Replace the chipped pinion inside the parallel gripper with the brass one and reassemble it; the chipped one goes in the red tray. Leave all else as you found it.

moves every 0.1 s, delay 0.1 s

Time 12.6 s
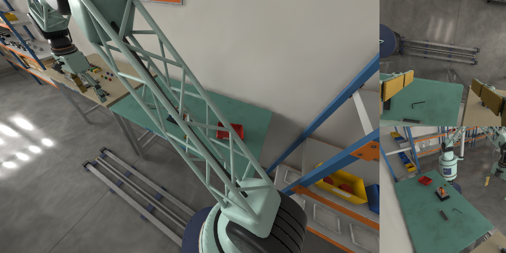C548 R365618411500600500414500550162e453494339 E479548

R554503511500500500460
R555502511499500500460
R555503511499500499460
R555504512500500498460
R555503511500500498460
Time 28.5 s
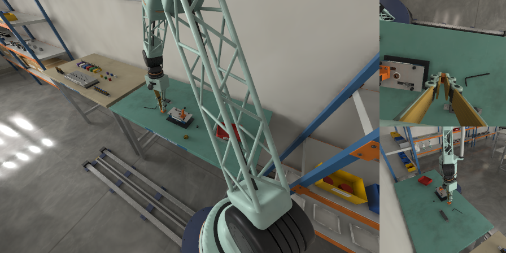C548 R450659435501600499414501551010e489490363 E479548

hold
hold
hold
hold
hold
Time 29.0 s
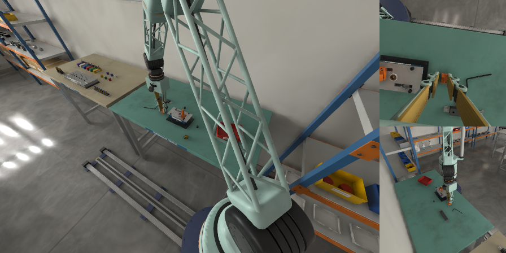C548 R450661435500600500414500551027e489491364 E479548

R502484499
R507468497
R520460489
R532466483
R540469479
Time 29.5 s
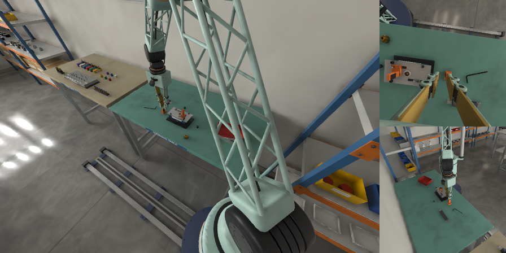C549 R456648432500600500414500551027e494483358 E479548

R542470478
R542471477
R542471477
R542475478
R540485479
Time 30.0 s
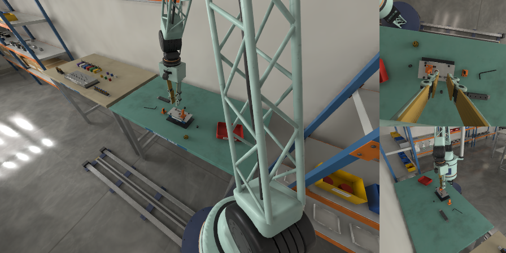C548 R478632421499600502414498551027e510467343 E479548

R527512486
R512539494
R502547500
R501534499
R500517499
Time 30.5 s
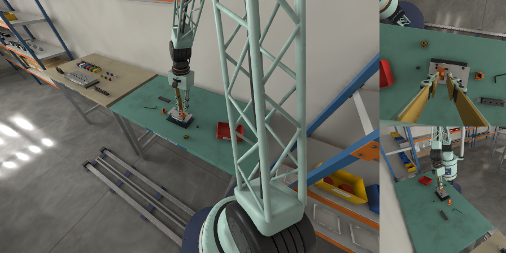C548 R487645416500600500414500551027e513469347 E479548

hold
hold
hold
hold
R500500500500500500481
hold
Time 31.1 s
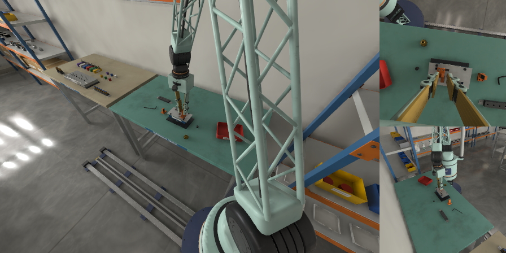C548 R487647416500600500414500551027e513469348 E479548

hold
hold
hold
R501500500500500500497
R501500500500500500497
R500500500500500500497
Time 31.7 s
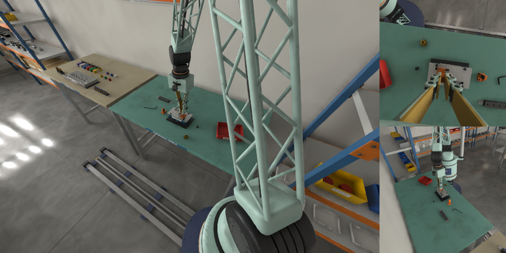C548 R487647416500600500414500551010e513469348 E479548

R500500500500500500497
R500500500500500500497
R500500500500500500497
R500500500500500500497
R500498500500500500497
R499496500500500500497
R495496503500500500497
R491498506500500500497
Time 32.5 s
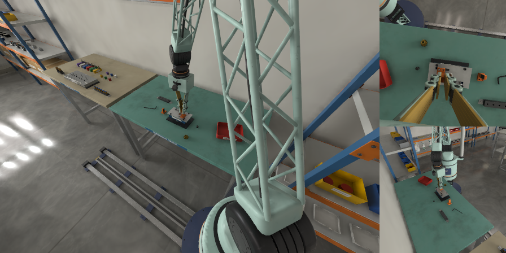C548 R487646416500600500414500551010e513469347 E479548

R489500507500500500497
R489500506500500500497
R493500504500500500497
hold
hold
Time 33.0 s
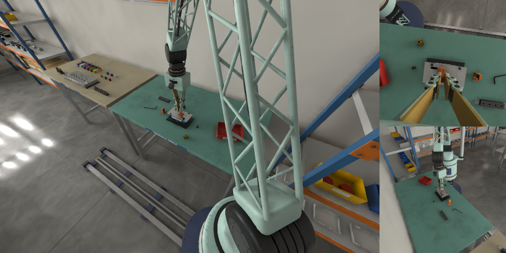C548 R483646418502600499414502551010e510471349 E479548

hold
R500499501
R501496500
R501482500
R502470502
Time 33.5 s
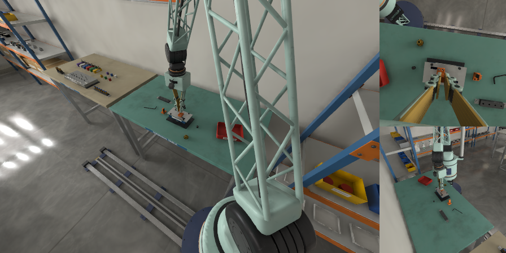C548 R483644418500600499414501551010e511469346 E479548

R511475513
R522491525500500500500
R529509532
R532519535
R533526537
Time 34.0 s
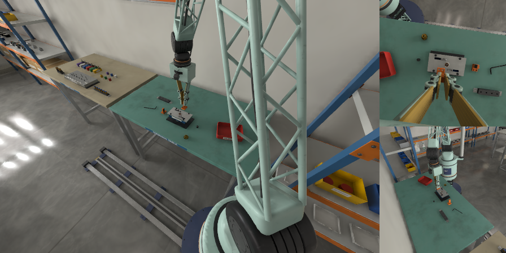C548 R492638429499600499414500551010e518471353 E479548

R532527535
R528532530
R521537523
R512535513
R504527504
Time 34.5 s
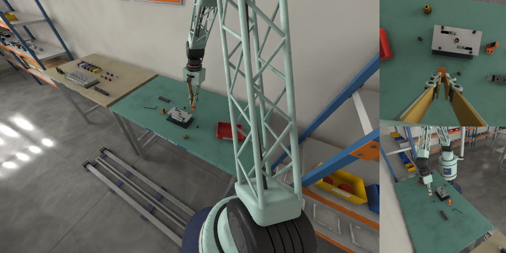C549 R506655445499600498414500551010e523484369 E479548

R501514499
R500506499501500499517
R500500499500500500500
hold
R500500500
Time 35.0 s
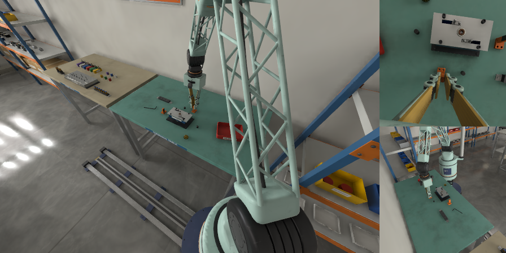C548 R506661445500600500414500551020e522486371 E479548

hold
hold
hold
R499485497500500500488
R497472494500498500500
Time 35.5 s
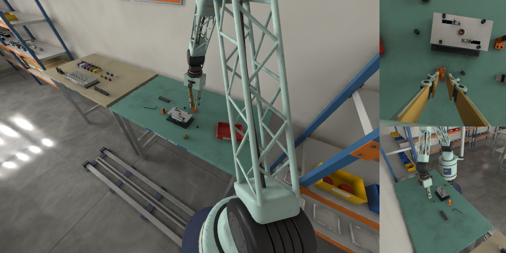C549 R506659444500600500414500551026e522484369 E479548

R496472492500492500500
R495486492500485500500
R495493490499481500500
R494492488500481500500
R494494487500481500500
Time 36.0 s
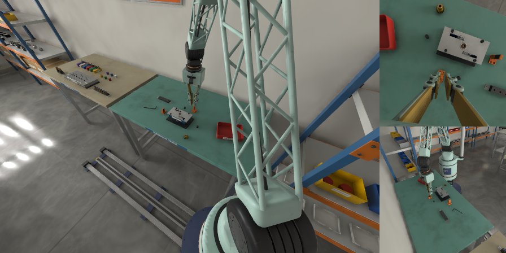C548 R504649440500600501404500527015e522478362 E479548

R494495486499481500500
R493494486499481500500
R493494486499482500500
R493495486499482500500
R493495487499481500500
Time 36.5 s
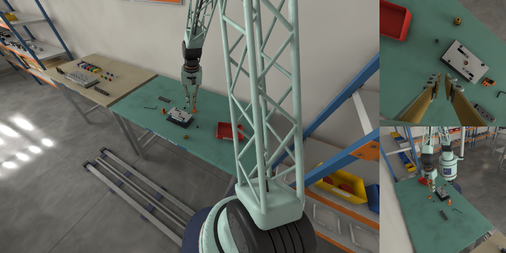C548 R500647432500600500400500493015e520474356 E479548

R493494486500481500500
R494494486500482500500
R494496487499482500500
R494500489499482500500
R494507489499484500500
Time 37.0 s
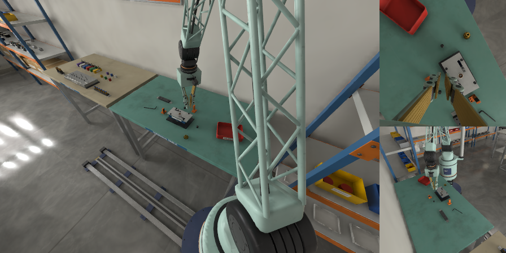C548 R497645425500600501409500459015e519470351 E479548

R495515490499487500500
R497522494
R499523497500498500500
R500515500
hold
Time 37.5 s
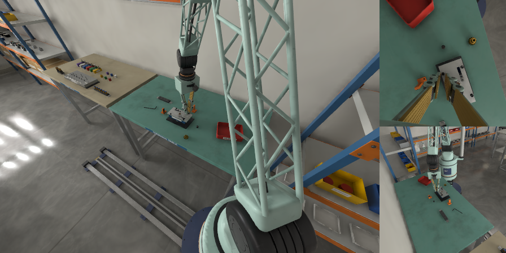C548 R495653422501600500415500448015e516473355 E479548

hold
R504501503
R509500503
R514499494
R516500484
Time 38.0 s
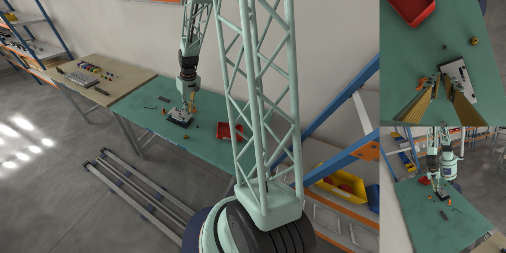C548 R498653422500600500415500448017e518473355 E479548

R507501481
R493501486
R482501502
R482500517
R491501519
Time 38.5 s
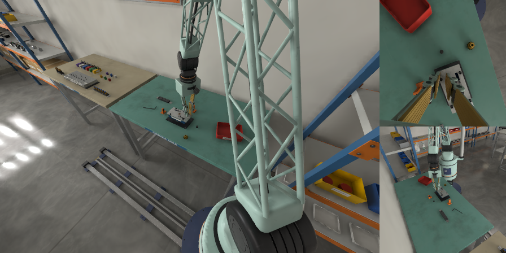C548 R495653420501600501414501448017e515473353 E479548

R504502511
R516500496500500502500
R519500484
R509500481
R496500489
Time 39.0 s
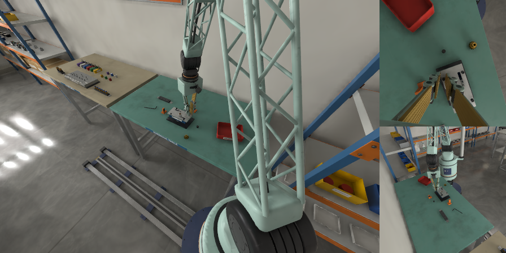C548 R499653418499600500414499448015e519471353 E479548

R484500505
R481500518
R490500520
R503500511
R515500495
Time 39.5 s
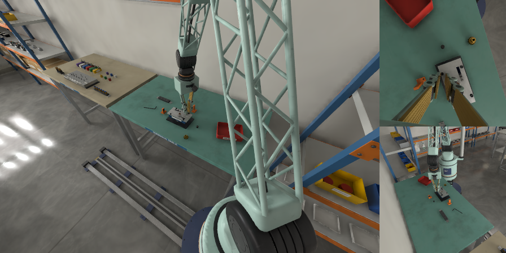C548 R496653423501600499415500448015e516474356 E479548

R519500482
R510500480
R496500489
R484500505
R481500519
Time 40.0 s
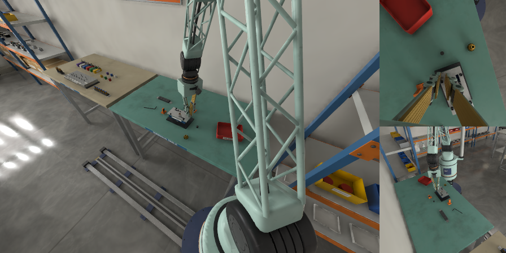C548 R497653418500600501414500448017e517472353 E479548

R490500520
R504500510
R516500494
R519500482
R509500481
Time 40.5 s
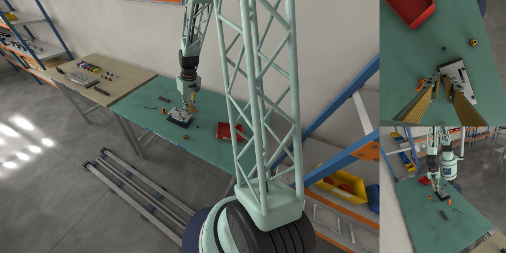C548 R498653420500600500414500448017e517473355 E479548

R496500489
R484500506
R481500519
R491500519
R504500510
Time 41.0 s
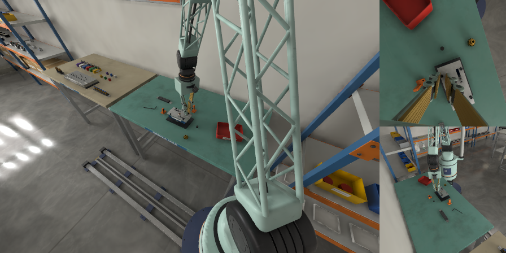C548 R495653421501600500414500448016e516473354 E479548

R515500495
R519500482
R509500481
R495500490
R484500506
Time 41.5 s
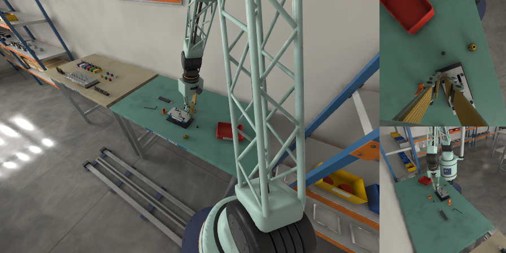C548 R499653417499600501414500448015e518471352 E479548

R481500518
R491502519
R504501510
R512500500
R511501492
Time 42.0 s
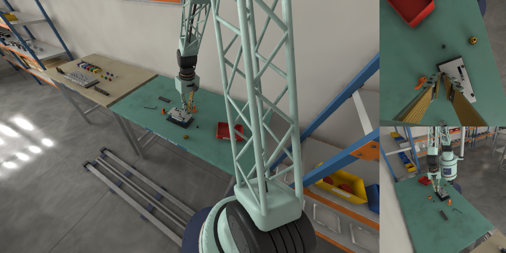C548 R496653423501600500415500448015e516474356 E479548

R505500491
R499500495
R497498498
R498497499
hold
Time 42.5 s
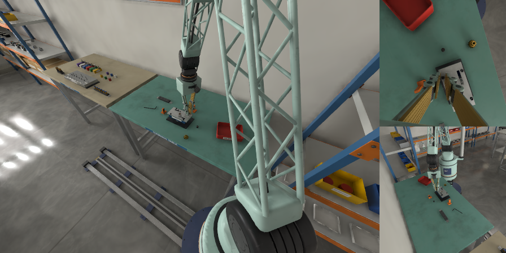C548 R497653420500600500415500448015e517472354 E479548

hold
R500500500500500500493
R500500500
hold
hold
R500500500500497500497
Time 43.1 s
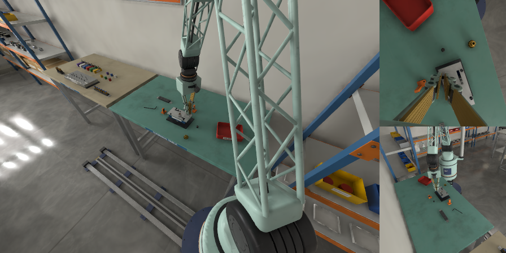C548 R497652420500600500415500448009e517472353 E479548

R500500500500483500500
R500501500500468500500
R500500500500467500500
R500497500500481500500
R500495500
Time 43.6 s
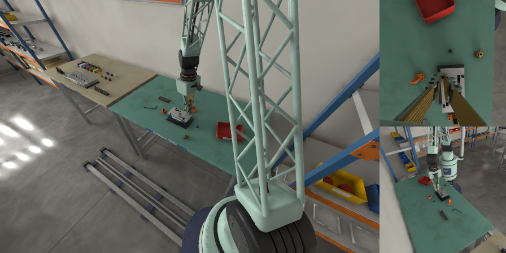C548 R497652420500600500441500419008e517472353 E479548

hold
hold
hold
hold
R500485500
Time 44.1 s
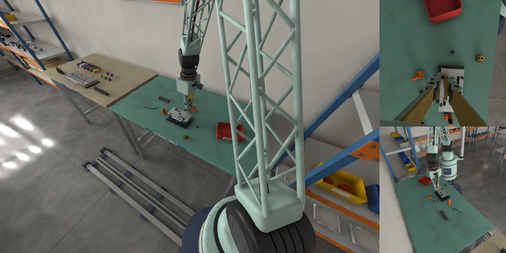C548 R497651420500600500442500418008e518471353 E479548

R497471503
R487469514500502500500
R475482527499504500500
R467493535499506499500
R465499537500506499500
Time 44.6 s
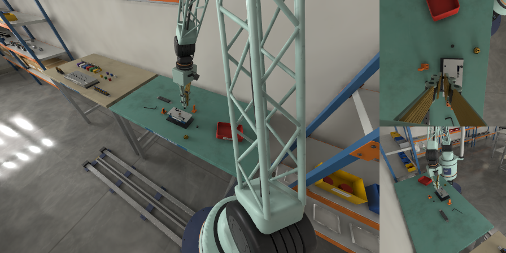C548 R488640429500600500438500422008e514471351 E479548

R464503539501506500500
R464504539501506501500
R464503539501506501500
R464503539501506501500
R463503539502506501500
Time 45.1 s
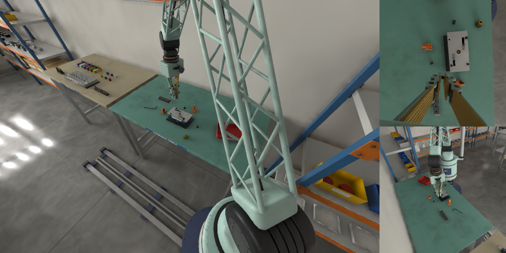C548 R469640449501600498429500429008e503484364 E479548

R464503538502506501500
R464503538502506502500
R464504539502505502500
R464504539502505501500
R465506537502506501500
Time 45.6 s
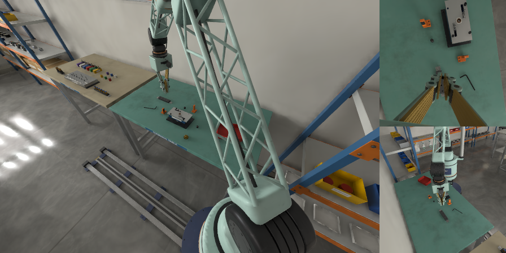C548 R450641469501600498422500437008e492502376 E479548

R471518530502505501500
R479530522502503501500
R489535512
R497530505
R500517501
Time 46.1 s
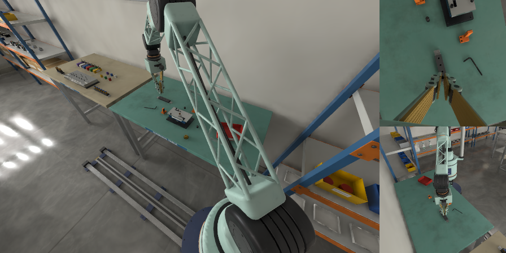C548 R440653479501600498419500441008e486517384 E479548

hold
hold
R501500500501501501500
hold
R500500500
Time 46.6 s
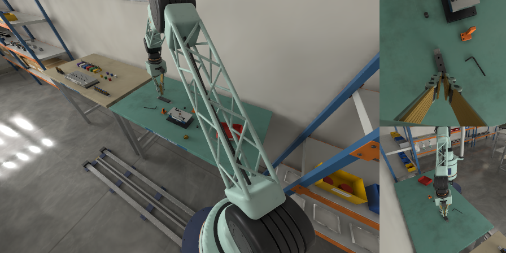C548 R441656479500600500419500442008e486517385 E479548

hold
hold
R504505496
R506510493
R505517495
R502520499
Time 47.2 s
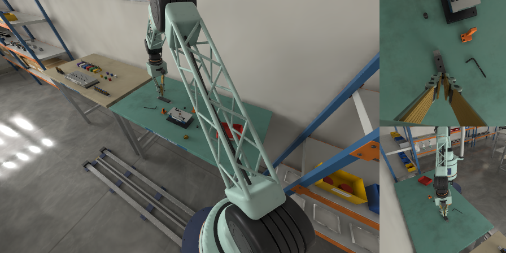C548 R442659478500600500419500442008e486517385 E479548

R500515500
R500505500
hold
hold
R500502500500499500507
hold
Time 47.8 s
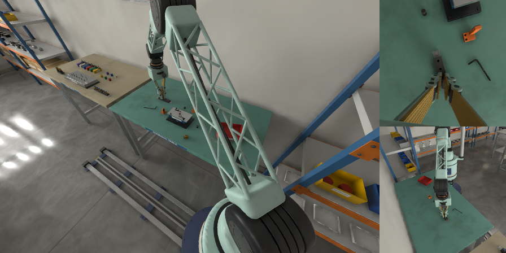C548 R442663478500600500419500442008e486519386 E479548

hold
hold
hold
hold
hold
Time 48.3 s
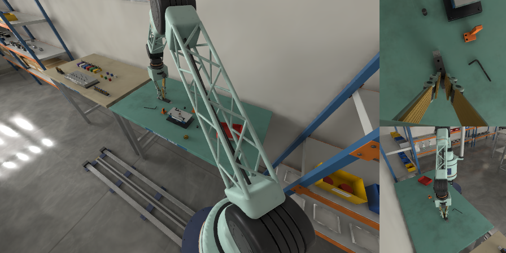C548 R442663478500600500419500441015e486519386 E479548

hold
hold
hold
R501485498
R503470493
R513466479
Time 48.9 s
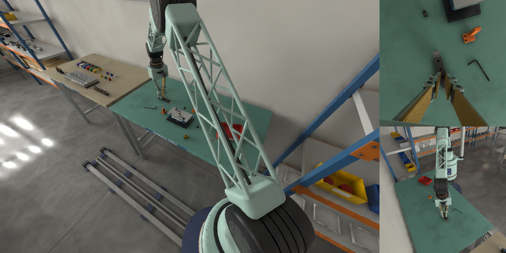C549 R443660477500600500419500441015e486517385 E479548

R522478466
R528486457
R528488454
R528491453
R528491454
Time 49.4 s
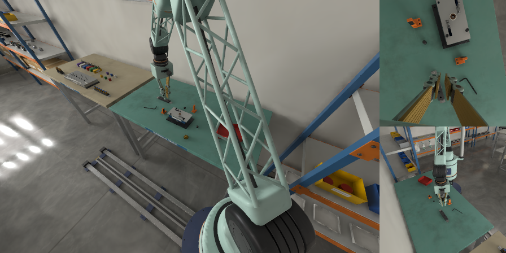C548 R457649455499600502419500441015e496492368 E479548

R529491454
R530491454
R529491454
R529491454
R529491454
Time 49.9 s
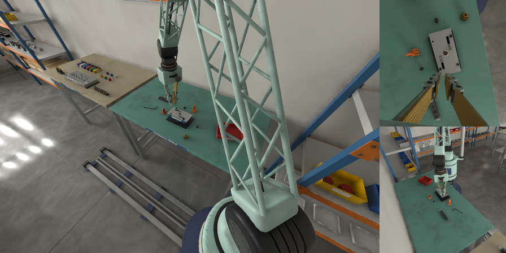C548 R473644430499600502419500441015e506475353 E479548

R529491454
R529491454
R528494455
R524507462
R519522471
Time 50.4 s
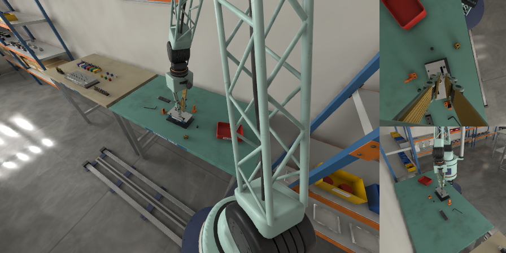C548 R486641409499600502419500441015e513464341 E479548

R510531484
R503529494
R500518500
hold
hold
